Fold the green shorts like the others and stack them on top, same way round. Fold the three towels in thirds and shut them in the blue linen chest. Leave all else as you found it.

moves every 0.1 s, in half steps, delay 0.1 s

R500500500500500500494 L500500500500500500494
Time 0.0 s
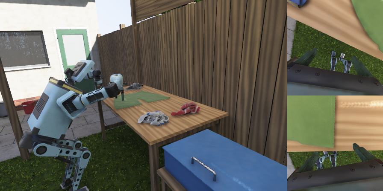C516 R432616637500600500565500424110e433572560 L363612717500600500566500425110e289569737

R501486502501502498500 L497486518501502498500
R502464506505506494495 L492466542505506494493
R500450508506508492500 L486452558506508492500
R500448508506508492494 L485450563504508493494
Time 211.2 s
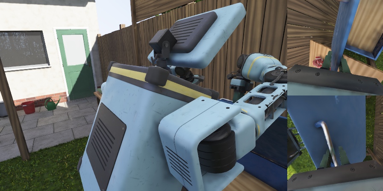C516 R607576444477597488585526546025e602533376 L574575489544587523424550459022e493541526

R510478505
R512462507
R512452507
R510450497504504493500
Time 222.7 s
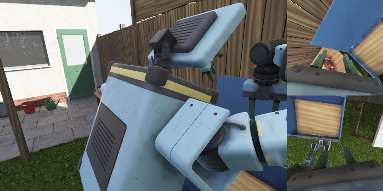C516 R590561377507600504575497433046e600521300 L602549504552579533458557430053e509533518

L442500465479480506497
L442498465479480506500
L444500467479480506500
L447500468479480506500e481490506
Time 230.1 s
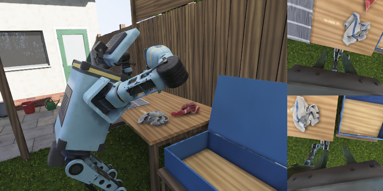C516 R510561488507600504576497435046e521521411 L464566579508600505549500413047e408528632

B495541501
B495540500
B494540500
B494540501
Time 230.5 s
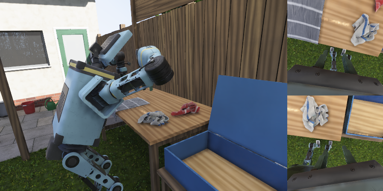C516 R499561503507600504576497435046e510521426 L452566594508600505550500413047e397528647

B495540501
B495539501
B495539501
B495539501
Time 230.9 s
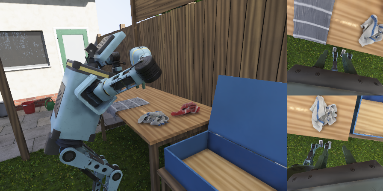C516 R489561515507600504576497435046e500521440 L442566606508600505550500413047e386528661

B495539501
B495538501
B495537500
B495537500
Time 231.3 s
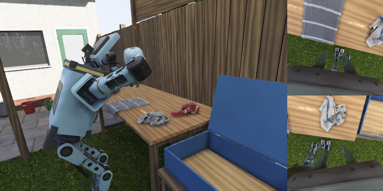C516 R477561531507600504576497435046e489521454 L430566622508600505550500413047e374528675

B495536501
B496536501
B496535501
B496534501
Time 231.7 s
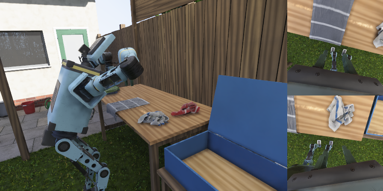C516 R467561544507600504576497436046e480521467 L420566635508600505550500413047e364528688

B495533501
B495533500
B496532500
B496531501
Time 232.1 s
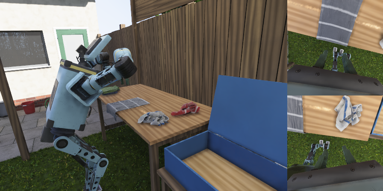C516 R458561556507600504576497436046e470521479 L411566647508600505550500414047e355528700

B496530501
B496530500
B497529500
B497527501
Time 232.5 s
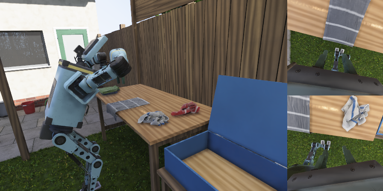C516 R450561567507600504577497436046e462521490 L402566658508600505550500414047e346528710

B497526501
B497525500
B497524500
B496523501
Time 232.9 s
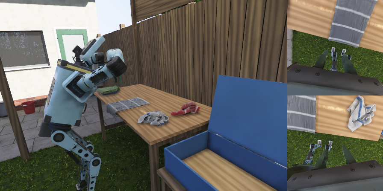C516 R443561576507600504577497436046e455521500 L396566667508600505551500414047e339528720

B497522501
B497521500
B497520500
B498519501
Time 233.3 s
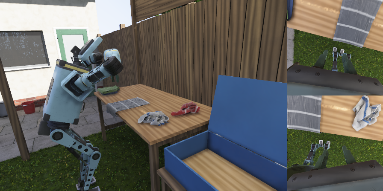C516 R436561585507600504577497436046e449521508 L389566675508600505551500414047e332528728

B498517501
B498516500
B498515500
B498513500
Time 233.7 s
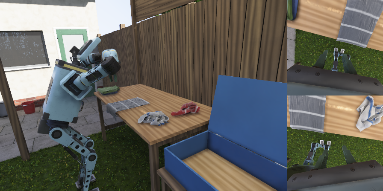C516 R431561591507600504577497436046e444521514 L384566682508600505551500414047e327528734

B498512500
B499511500
B499510500
B499508500
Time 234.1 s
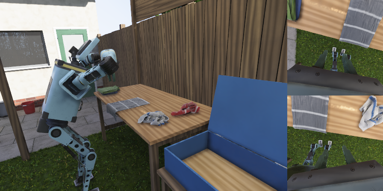C516 R428561595507600504577497436046e441521519 L380566686508600505551500414047e324528738

B499507500
B499506501
B500504501
B500503500
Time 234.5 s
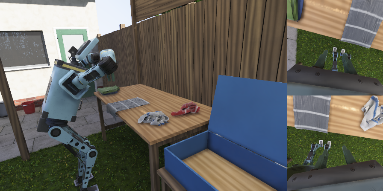C516 R426561598507600504577497436046e439521521 L378566689508600505551500414047e321528741

hold
hold
hold
R505518509500490500500 L510516497500514500500
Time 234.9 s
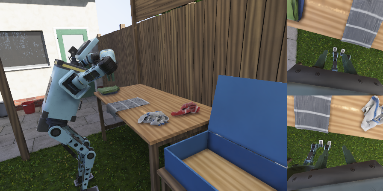C516 R425561599507600504577497436046e438521522 L378566689508600505551500414047e321528742

R508536519498478501497 L518532497501530502497
R509542522498474501500 L522540498501536504500
R511540522498474501500 L522538498501534502500
R510540520498474501500 L522536496501534502500
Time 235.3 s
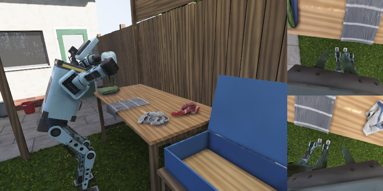C516 R427568602506600504585497447043e441524525 L381571689507600504535501406044e324531742

R509540522498474501500 L520536496501534502500
R509540522498474501500 L522538496501534502500
R509540522498474501500 L522538496501534502500
R508540520498474501500e510512518 L520536496501534502500e515516495
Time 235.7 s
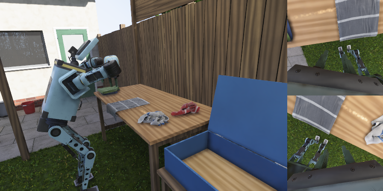C516 R429577607505600504594497465043e444528529 L385580688507600503509502400044e329536742

R510540520498476501500 L520536496501536502497e516516497
R511540522500476500500 L522536496501536502500e516522499
R509540522501474502497 L522536496499534502500e518522497
R509540522499474502500 L522536496501534502500e516518497
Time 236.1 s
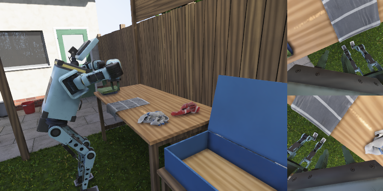C516 R430585611504600503598497481043e446531534 L389587687505600502485502401041e333541741

R508540520498476501500 L520538498501534502500
R508540520498476501500 L520538496501534502500
R510540520498474501500 L520536496500534500500
R510540520500474500500 L520536496501534502500
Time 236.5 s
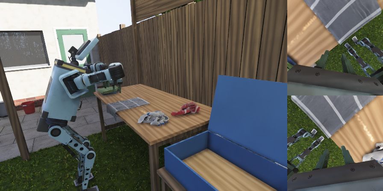C516 R432595616502600502600498503040e449536539 L394596686503600500456502410041e337545740

R508540520500474500500 L522536496501534502500
R509540522498474501500 L522538496501534502500
R511540522498476501500 L520538498501534502497
R511540522498476501500 L520536498501534502497e518512490
